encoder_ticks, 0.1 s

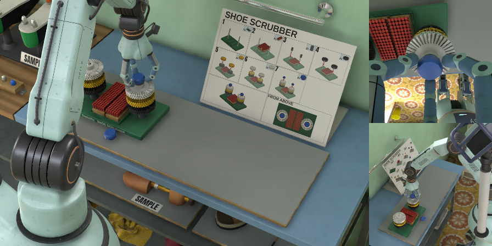R joints -27 28 101 -4 45 144, 437 230 184, 0 1 -100, -41 -91 -1, 39, tips 0 -28 147, 22 14 146, -24 13 147. Torso joints 280. Base. Camera -464 -836 1274, 52 52 -68, 68 -73 -4
1741,2363,3193,1999,2556,3689,39,0,-28,147,22,14,146,-24,13,147,280,0,0,2048

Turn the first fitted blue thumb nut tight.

1740,2363,3192,1997,2557,3364,40,0,-29,147,23,14,146,-24,14,147,280,0,0,2048
